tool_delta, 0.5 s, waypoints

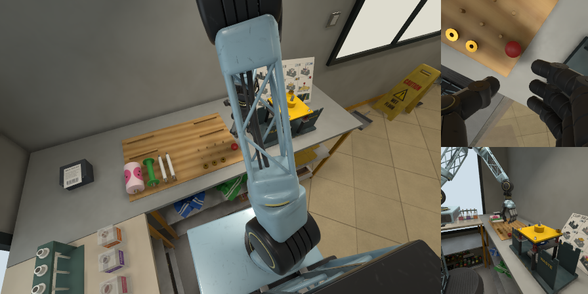R 102 707 636, 1 100 0, 61 0 79, 42, tips 0 -33 176, 30 31 178, 0 32 178, -30 31 178. Base. Head -19 53. Camera 888, 0 80 60, 100 0 0

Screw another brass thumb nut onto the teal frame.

R517417535501500427501t500500500i500501500m500500500r500500500
